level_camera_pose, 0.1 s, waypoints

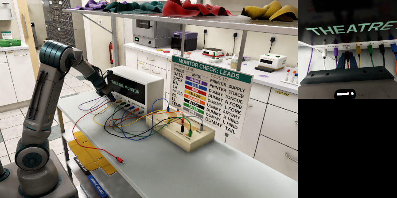R -208 522 1190, 39 83 40, 71 0 -70, 12. Base. Camera 1437, 0 40 92, 100 -1 0
R448631547539583540571500430012 B500500500

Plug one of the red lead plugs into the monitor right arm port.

R450631549539583540571500430000
